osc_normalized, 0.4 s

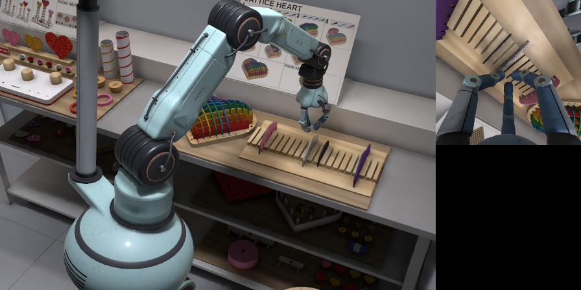R 547 -8 905, 4 -6 -100, -67 74 -7, 15, tips 0 -15 147, 13 7 146, -13 8 147. Base. Camera -546 -914 1906, 49 62 -61, 78 -62 0

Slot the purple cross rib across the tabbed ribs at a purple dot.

[0.188, -0.537, -0.001, -0.004, -0.011, -0.238, 0.79, 0.000, 0.000, 0.000, 0.000, 0.000, 0.000, 0.000, 0.000, 0.000, 0.000, 0.000, 0.000]
